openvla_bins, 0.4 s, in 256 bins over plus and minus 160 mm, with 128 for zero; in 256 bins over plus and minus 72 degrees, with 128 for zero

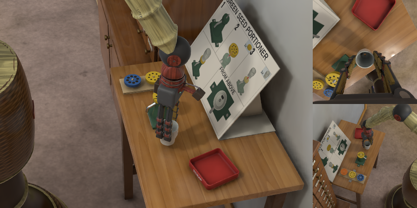R 36 66 1446, -4 73 69, -41 61 -67, 56. Camera 1122, 3 -73 -68

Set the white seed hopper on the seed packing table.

128 141 138 128 130 130 89
